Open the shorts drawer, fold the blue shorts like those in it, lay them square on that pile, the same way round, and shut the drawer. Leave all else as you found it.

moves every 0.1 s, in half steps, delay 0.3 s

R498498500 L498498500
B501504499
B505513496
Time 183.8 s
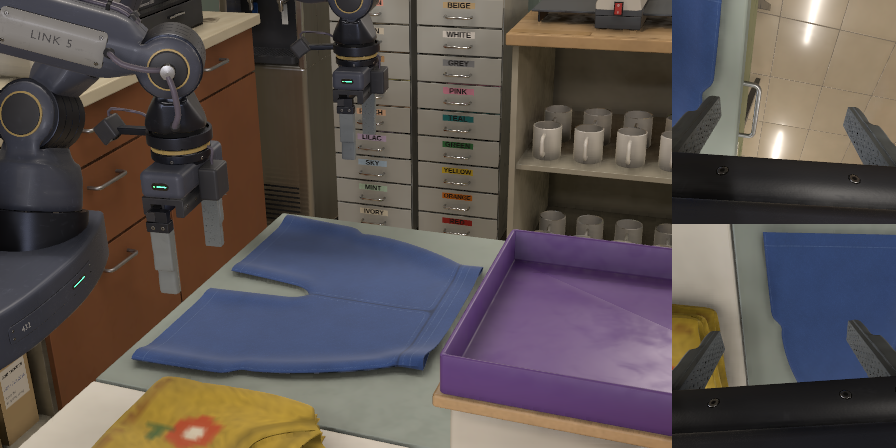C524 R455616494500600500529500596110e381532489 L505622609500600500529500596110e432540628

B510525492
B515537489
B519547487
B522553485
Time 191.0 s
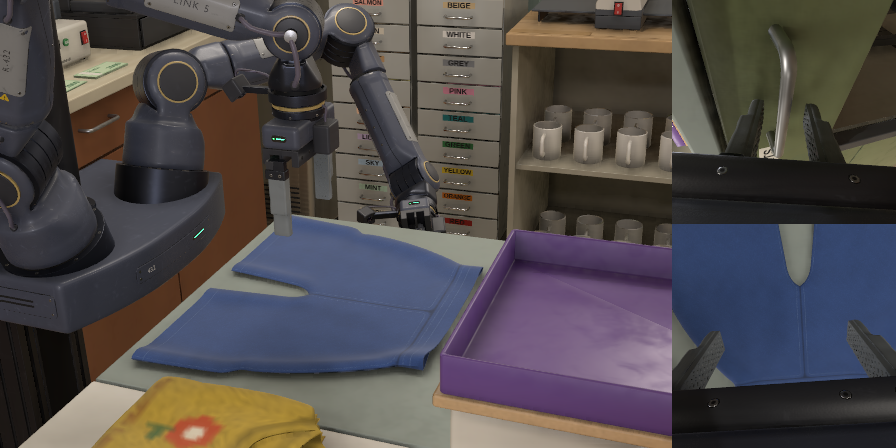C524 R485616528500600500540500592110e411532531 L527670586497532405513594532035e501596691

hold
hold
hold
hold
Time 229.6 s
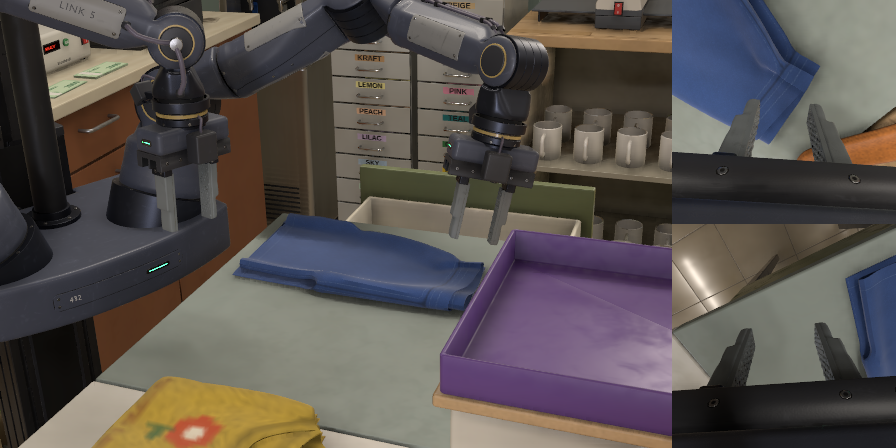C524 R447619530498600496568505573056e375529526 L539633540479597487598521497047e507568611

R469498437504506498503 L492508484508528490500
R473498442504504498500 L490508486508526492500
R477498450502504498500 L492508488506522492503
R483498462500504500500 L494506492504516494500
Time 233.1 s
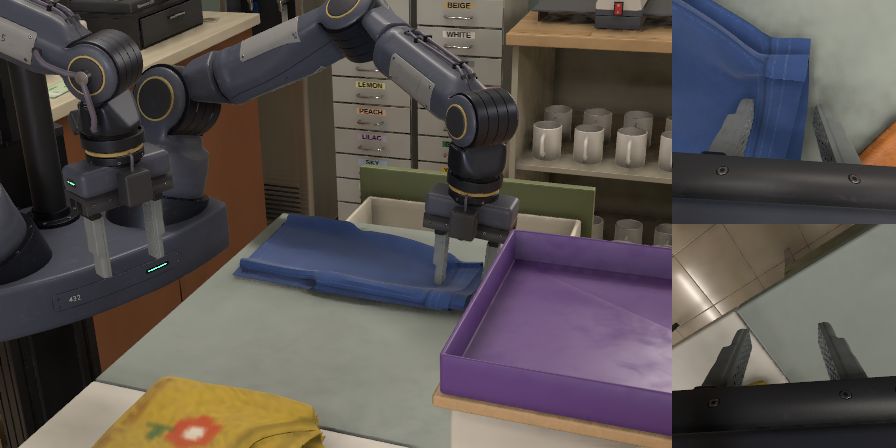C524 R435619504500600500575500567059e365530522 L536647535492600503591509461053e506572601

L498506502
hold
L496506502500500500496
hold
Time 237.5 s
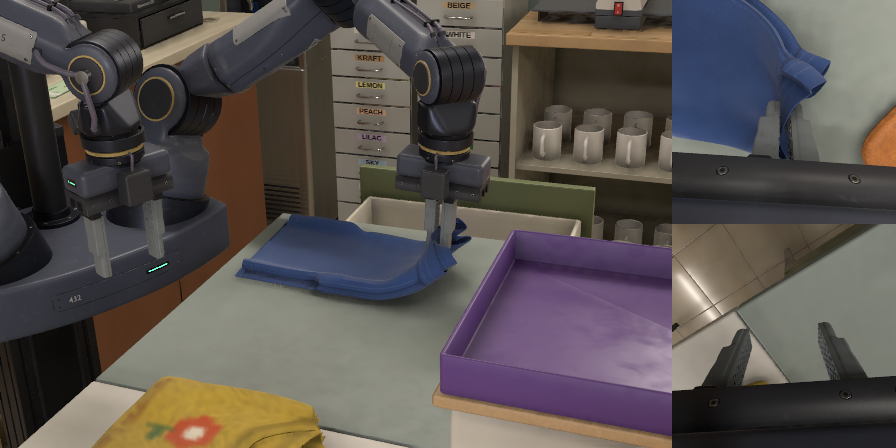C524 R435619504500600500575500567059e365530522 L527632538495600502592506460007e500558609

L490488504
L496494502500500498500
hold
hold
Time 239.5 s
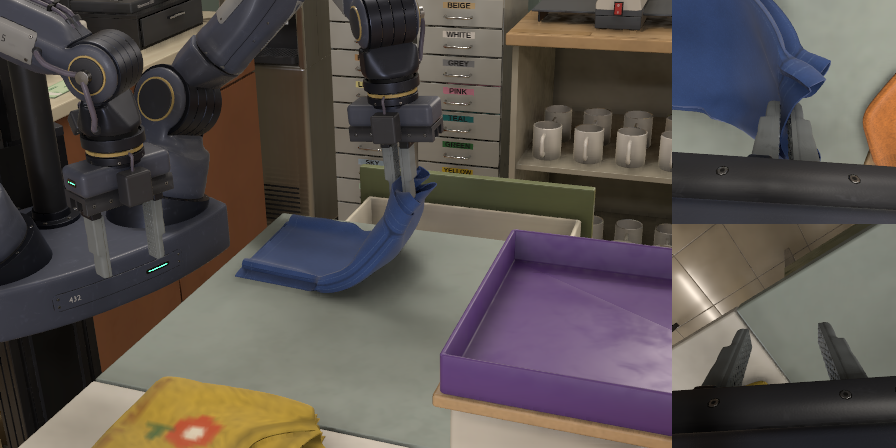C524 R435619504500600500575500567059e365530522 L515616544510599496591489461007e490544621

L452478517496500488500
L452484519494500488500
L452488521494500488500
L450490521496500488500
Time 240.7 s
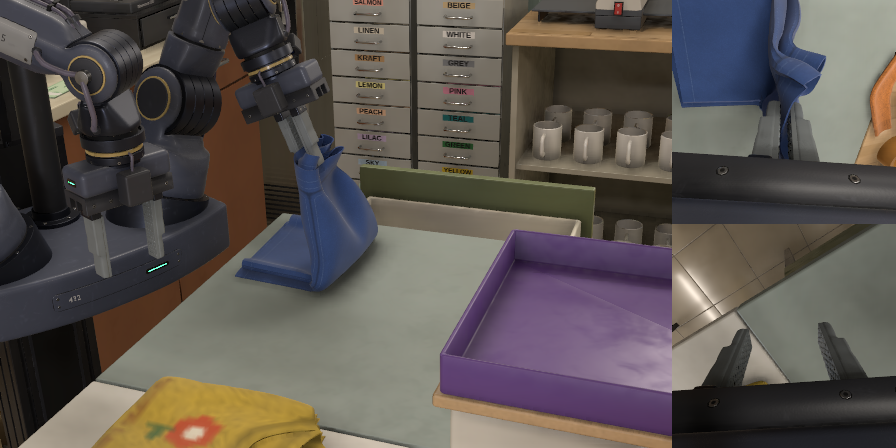C524 R435619504500600500575500567059e365530522 L487610555535592485585462464007e466529637

L460518517496500490500
L466518515496500492500
L474514510496500492500
L480510508498500494500
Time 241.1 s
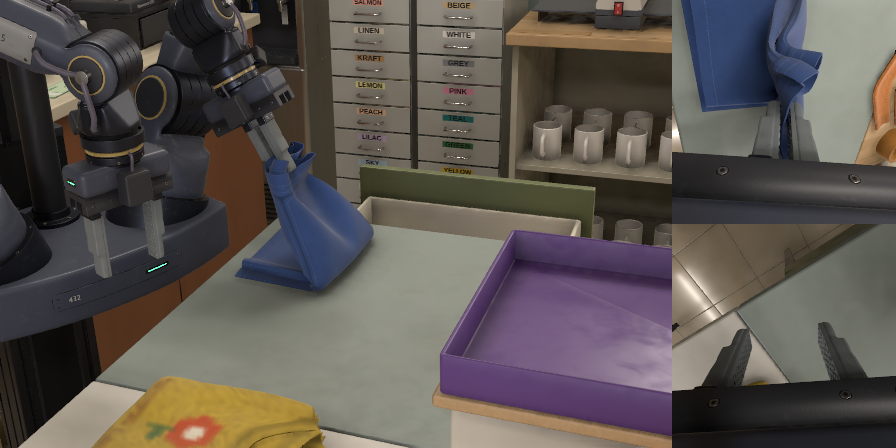C524 R435619504500600500575500567059e365530522 L477614559543588482581453466007e462527640

hold
L496502502
L498500502
hold
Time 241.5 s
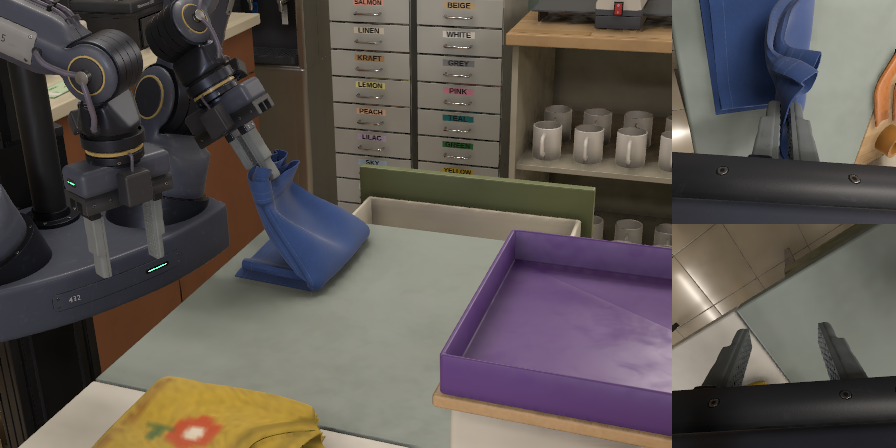C524 R435619504500600500575500567059e365530522 L473617561548585479579448467007e461527639

hold
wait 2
L492502504500500496500
L486506506498500494500
L478512510498500492500
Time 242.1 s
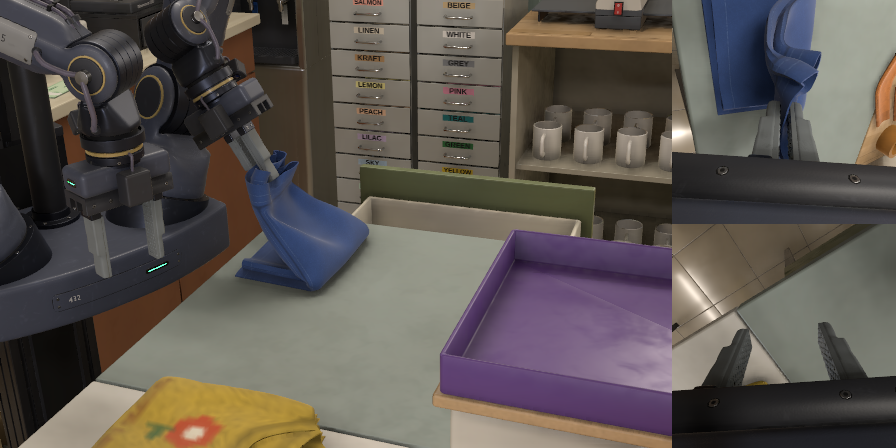C524 R435619504500600500575500567059e365530522 L472617561547586480579448467007e462527639

L474518512496500492500
L470524513496502492500
L472526510496500490500
L474528510496500490500
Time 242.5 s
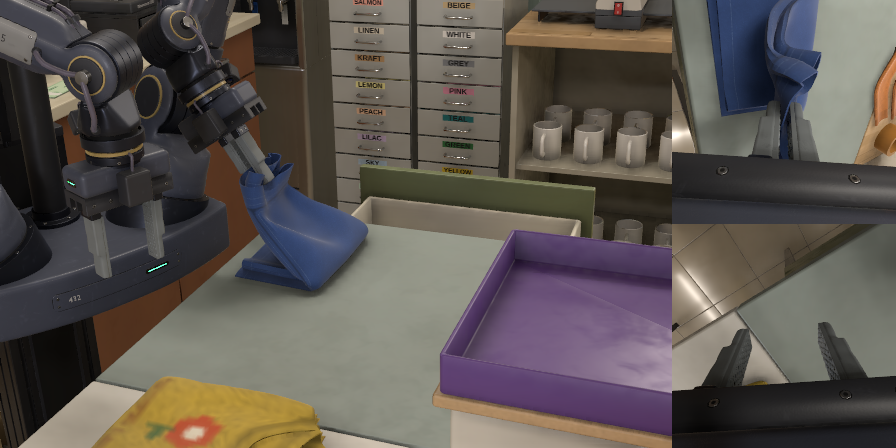C524 R435619504500600500575500567059e365530522 L470618562550584479577445467007e462527637

L474530510496500490500e529512433
L476530510496500490500
L478532508498500492500
L480532510498500492500
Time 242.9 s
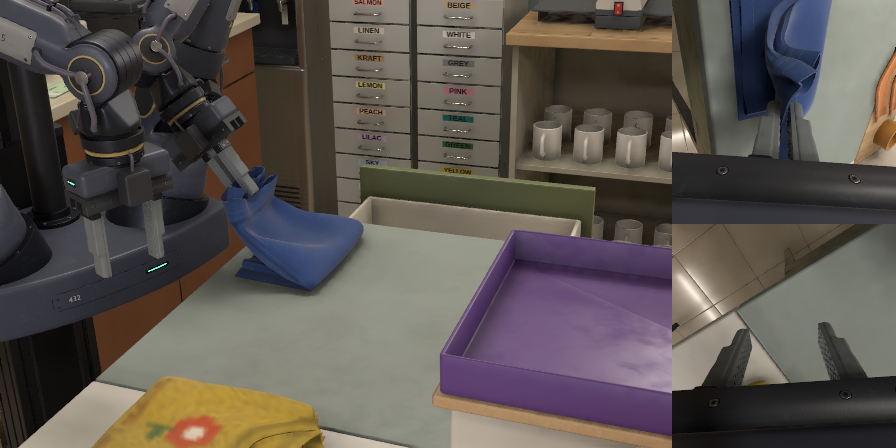C524 R435619504500600500575500567059e365530522 L464625565557579476573438469007e468529624

L480534508498500494500
L484534508
L486534506
L488532506
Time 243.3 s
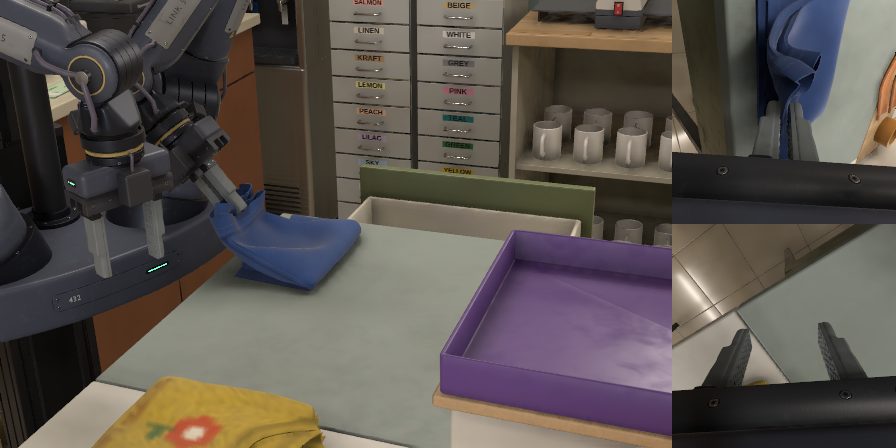C524 R435619504500600500575500567059e365530522 L459632567561575474569433471007e470532607

L490532504
L494526504
L496518504
hold
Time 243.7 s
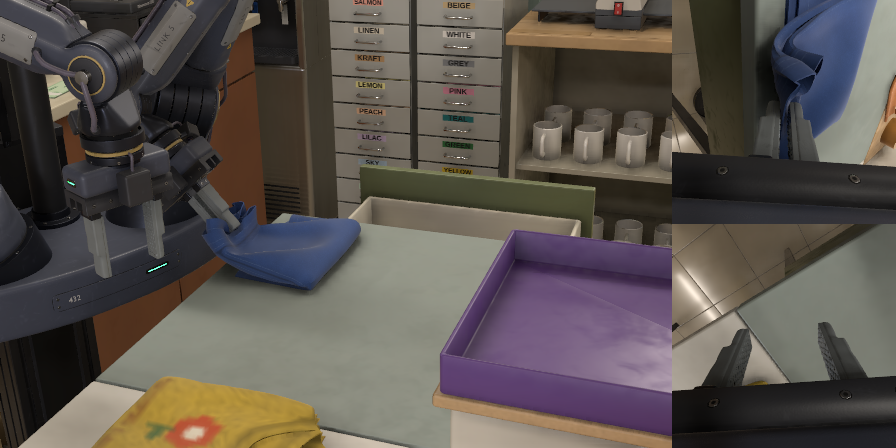C524 R435619504500600500575500567059e365530522 L457639567562574474568433471007e470536597

L498502502
hold
hold
L502496500500500498509
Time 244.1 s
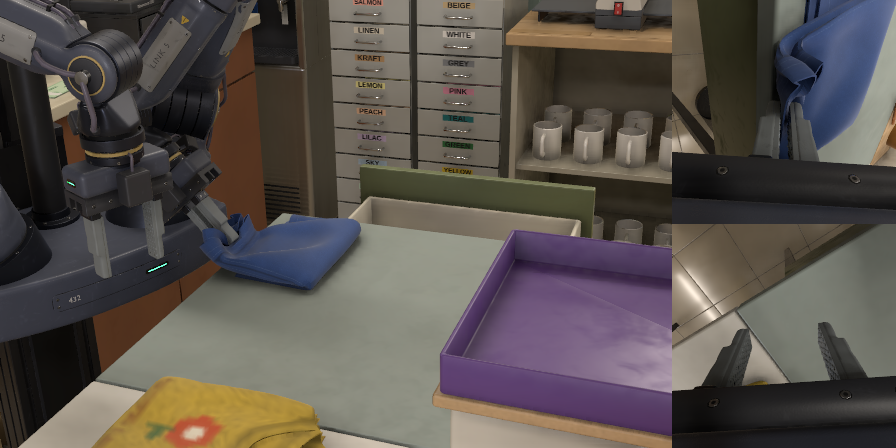C524 R435619504500600500575500567059e365530522 L456643568562574474568433471007e469539590

L506494498498500498519
L510492498
L510490498
hold
L502496500
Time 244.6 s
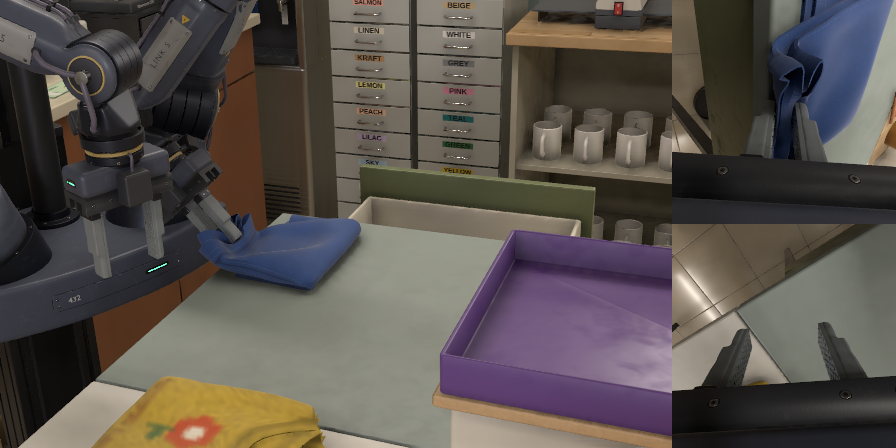C524 R435619504500600500575500567059e365530522 L457642567562574473568432471023e469539590

hold
L498500502
L492500504502500504500
L486498506502500506497
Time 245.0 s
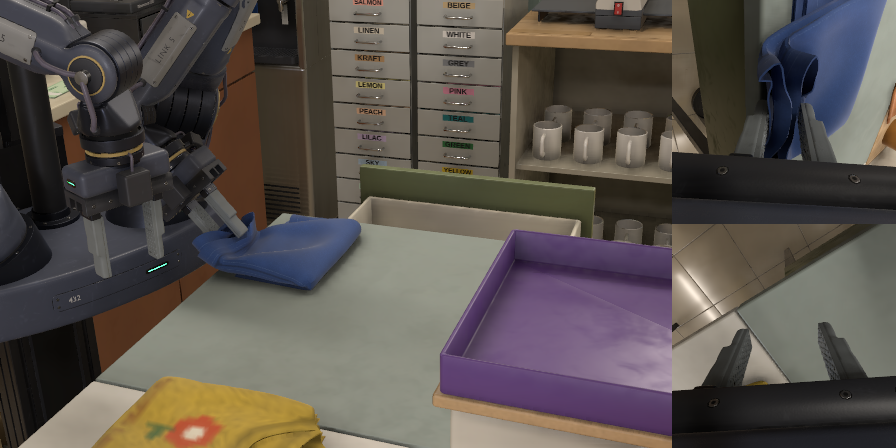C524 R435619504500600500575500567059e365530522 L458641567562574473568432471026e470538593

L482498508502500508500
L476498510504500510500
L474498512506500512500
L474498512506500514500e508496522
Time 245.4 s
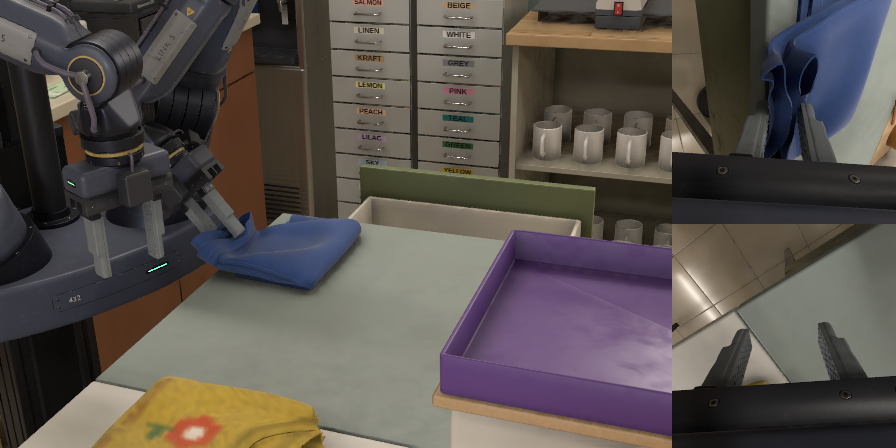C524 R435619504500600500575500567059e365530522 L457641568560576474570435471026e470537595

L474496512506500514500
L472496510506500514500
L476498510504500514500
L480498510506498514504
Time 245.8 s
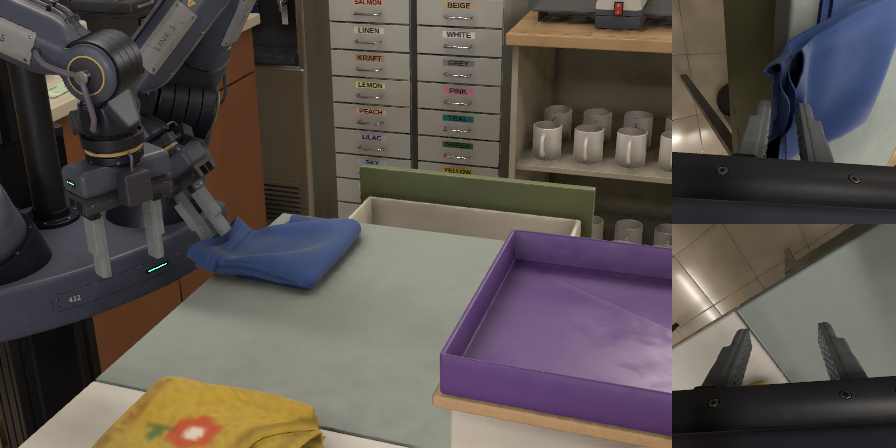C524 R435619504500600500575500567059e365530522 L451641570553582478575443468023e471536599

L486494508506498514500
L492492504506500514508
L496486504506500514500
L496480504506500514504
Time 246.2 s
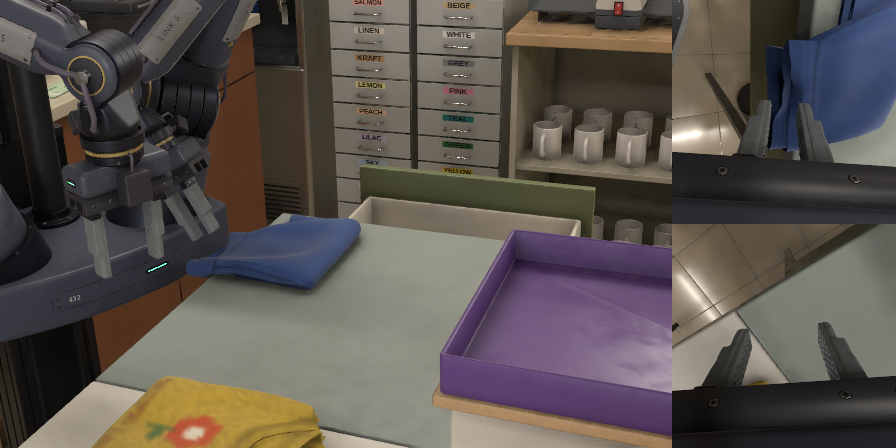C524 R435619504500600500575500567059e365530522 L447640572543588482581453466023e472534606

L496474504504500514500
L496472504504500514504
L496470504504500514500
L498470504504500512500
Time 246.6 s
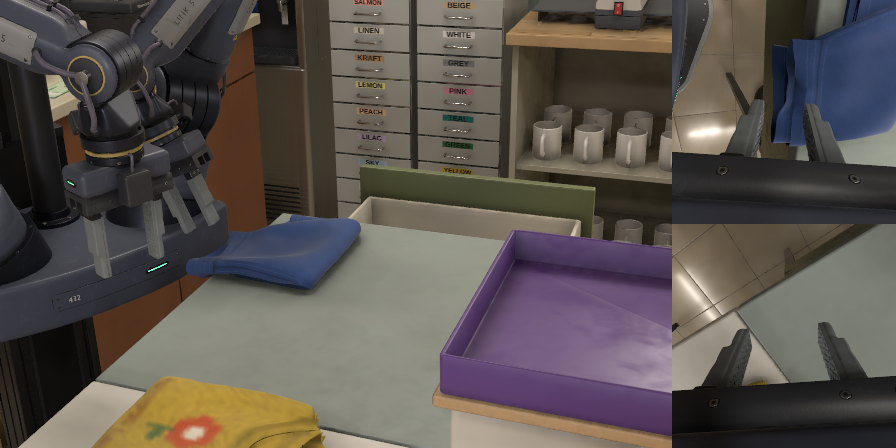C524 R435619504500600500575500567059e365530522 L446637572535592486585462464035e474533614

L498472502504500508500
L498480502504500506500
L498488502
hold
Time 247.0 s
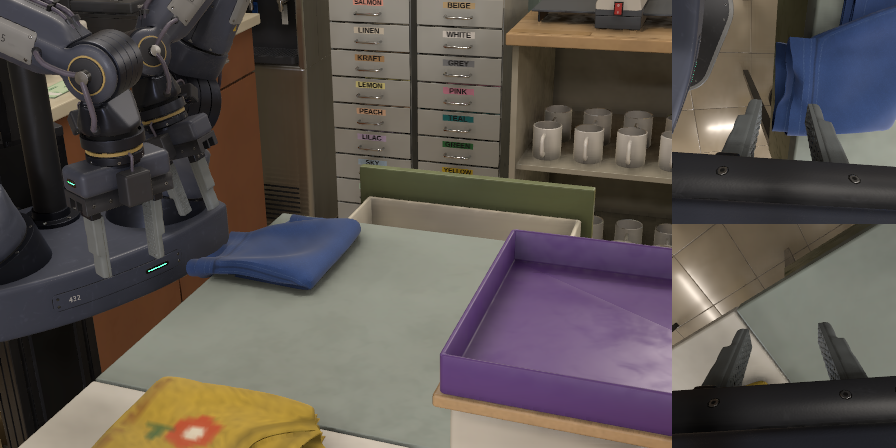C524 R435619504500600500575500567059e365530522 L446631573526596488588471463039e471530629

hold
L498500500
hold
hold
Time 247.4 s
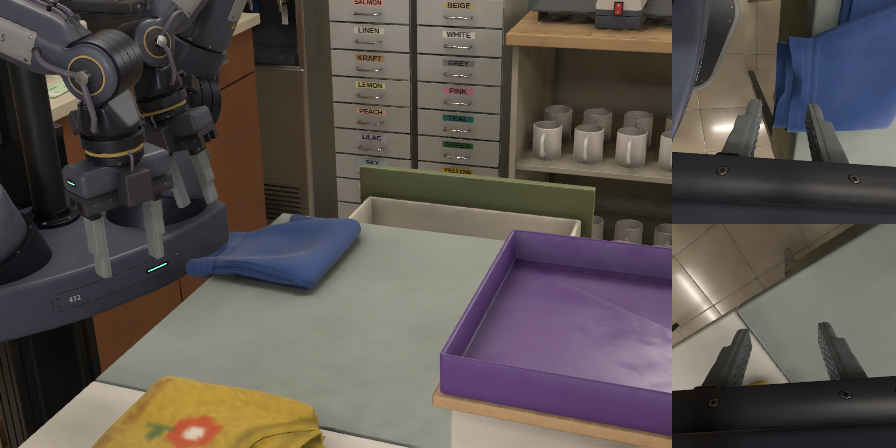C524 R435619504500600500575500567059e365530522 L445629573524596490589473462039e469529633

hold
L508500500500500502507
L518500498502500504500
L528498495502500506500e506504516
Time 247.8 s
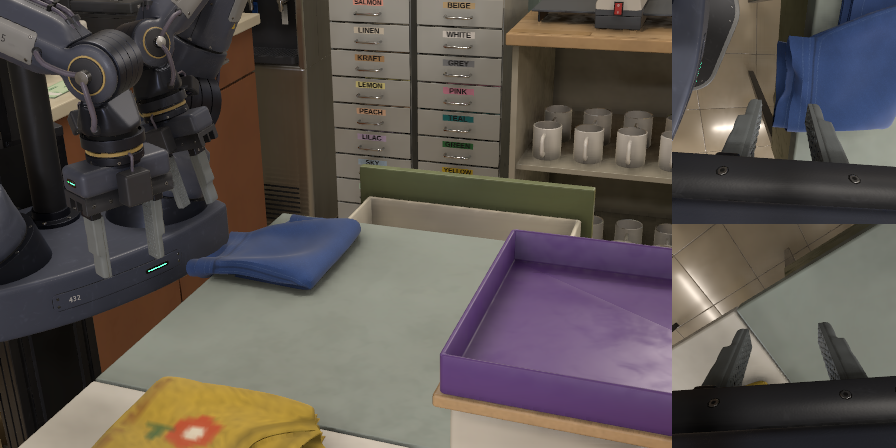C524 R435619504500600500575500567059e365530522 L445629573524596490589473463039e469529632

L534498491502500508500e508506518
L542498489504500510500
L546498489504500510500
L548500489504500510500
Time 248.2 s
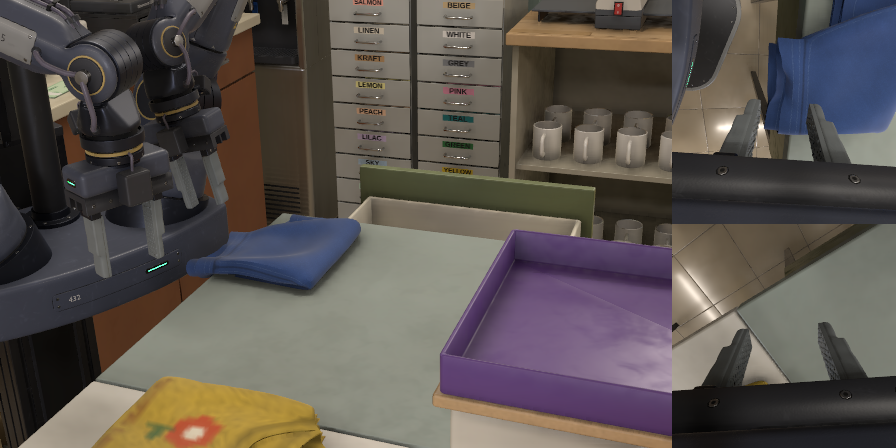C524 R435619504500600500575500567059e365530522 L450629572521597491590477462046e469530634

L548500489504500510500
L548500487504500510500
L548498487504500510500
L550500487504500510500
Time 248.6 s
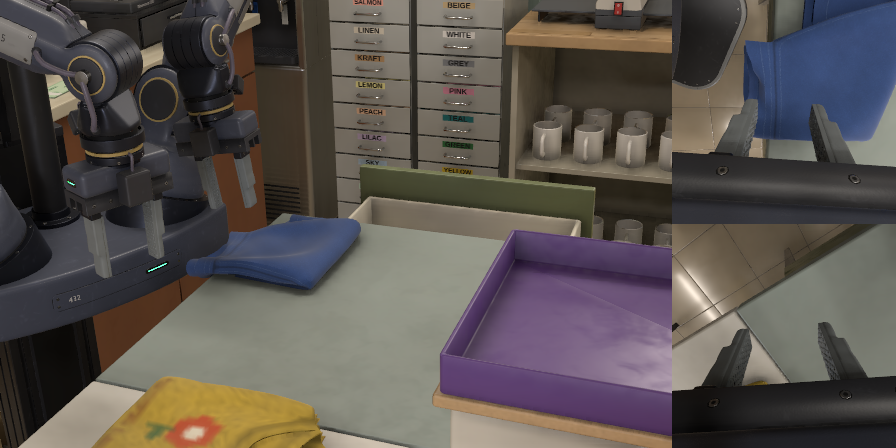C524 R435619504500600500575500567059e365530522 L461629569512599495591487461046e473532637

L552500487504500510500
L554504487504500508500
L558506485504500508500
L558508485504500508500
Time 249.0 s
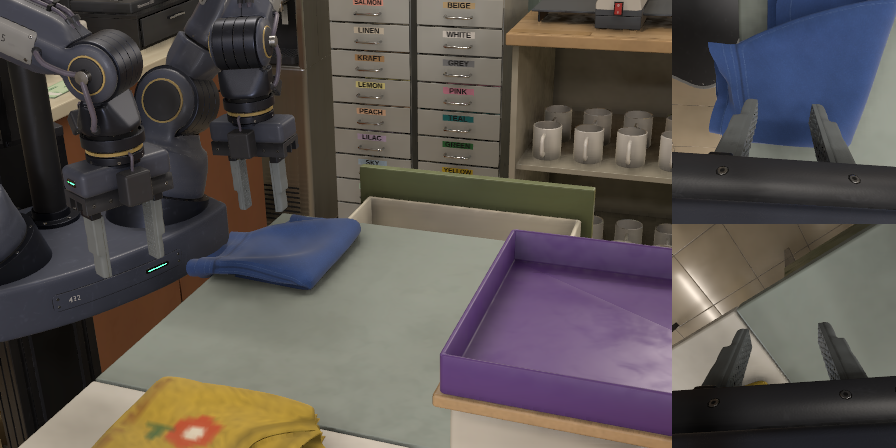C524 R435619504500600500575500567059e365530522 L471629566505600498592495461046e478535637

L554510485502500508500
L546512487502500508500e540534489
L540516489504500508500
L528520494504500506500
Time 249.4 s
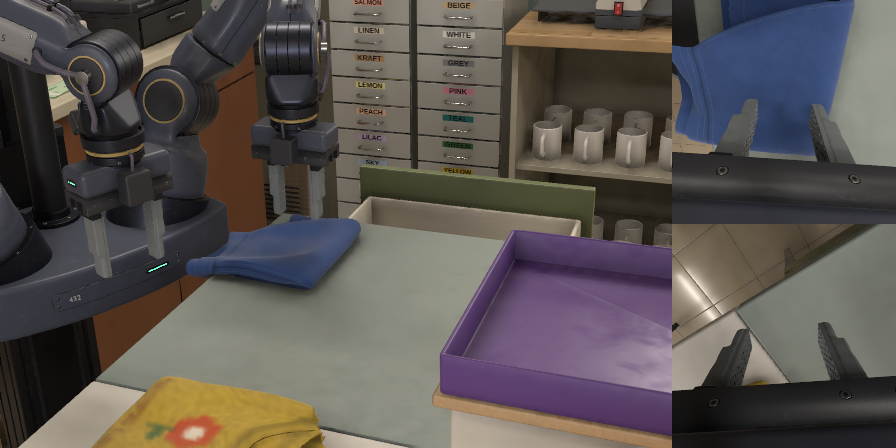C524 R435619504500600500575500567059e365530522 L483630562498600501592502461046e486541634

L518526496502500506500
L508532496
L504536498500500502500
L502536500
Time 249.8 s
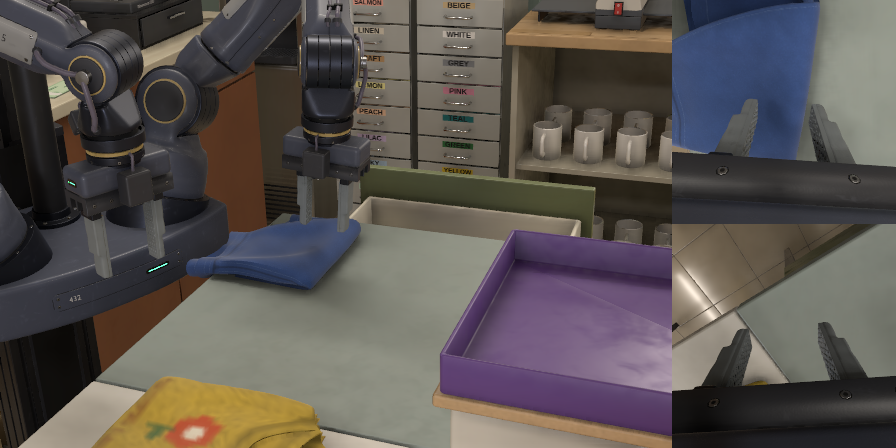C524 R435619504500600500575500567059e365530522 L491635560492600504592509461046e494547632

L500528500
L498514500500500500500
hold
hold
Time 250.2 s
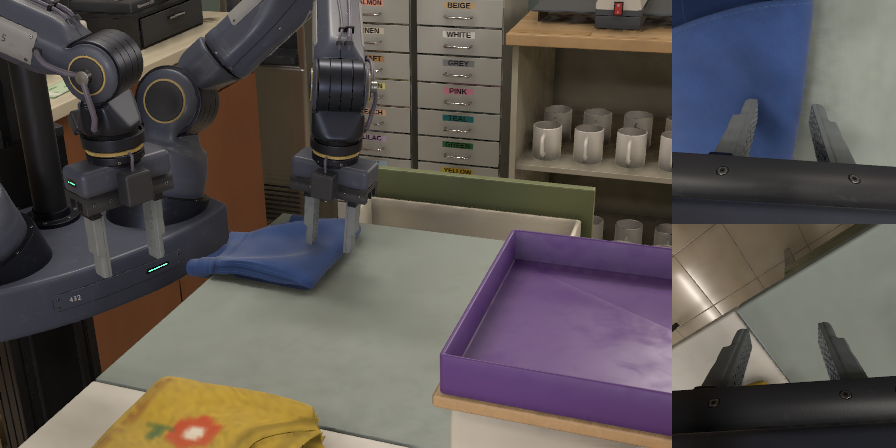C524 R435619504500600500575500567059e365530522 L492642560490599504591511461046e498552629

hold
L498502502
L498506502
L498506500
L498506500
L498506500
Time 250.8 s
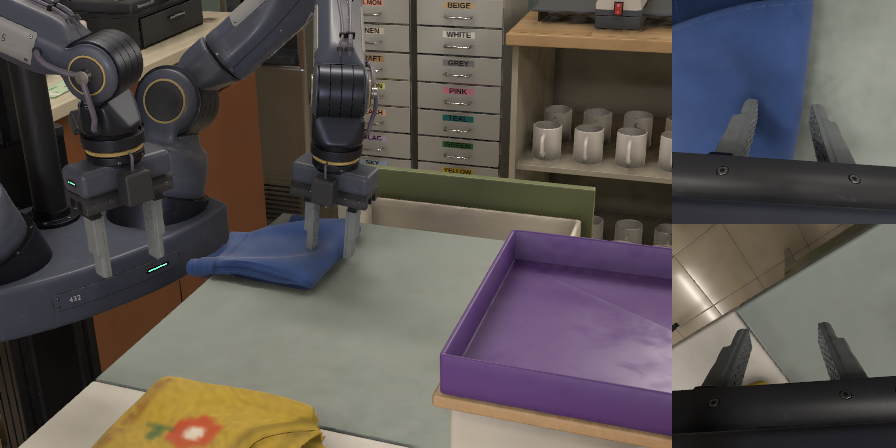C524 R435619504500600500575500567059e365530522 L492644560490599504591511461046e498553629

L498506502
hold
hold
hold
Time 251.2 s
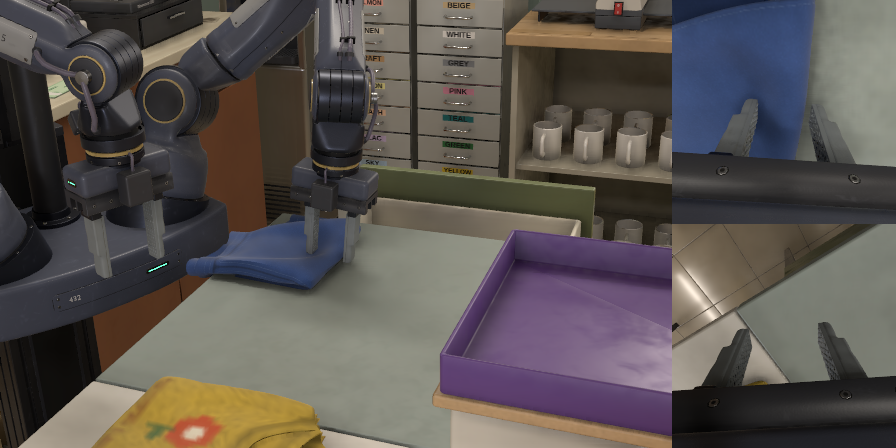C524 R435619504500600500575500567059e365530522 L492645560490599504591511461046e499553628

hold
L498502500
L498504500
L498504502
L498504502
L496504502
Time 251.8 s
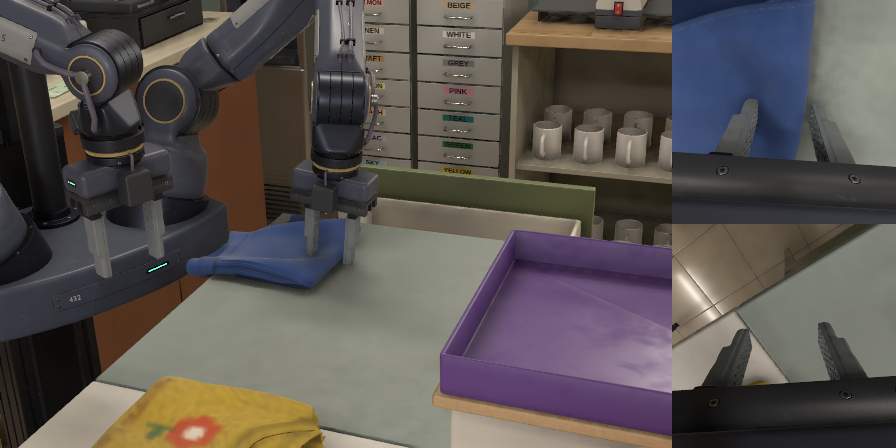C524 R435619504500600500575500567059e365530522 L492646560490599504591511461046e499553628

L496506502
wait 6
L496504502500500500497
hold
L494506504500500500493
L494506504502500502500
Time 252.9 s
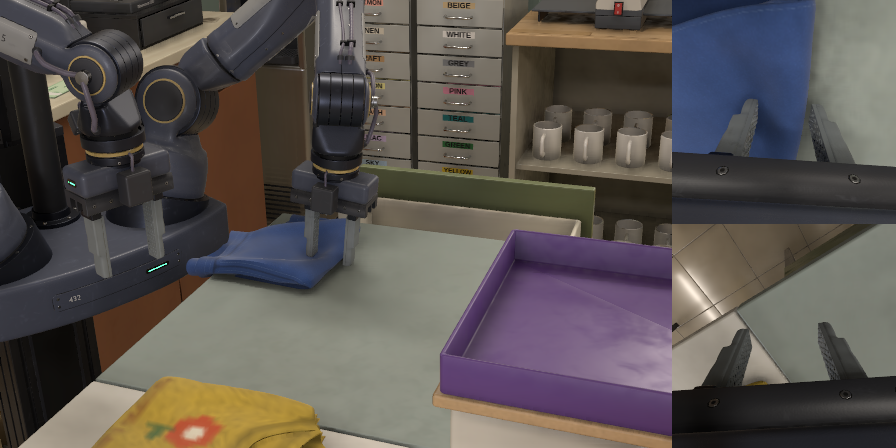C524 R435619504500600500575500567059e365530522 L492646560490599504591511461045e499554628

L496506502502500502494
L494506502
L494506504500500502495
L494504504
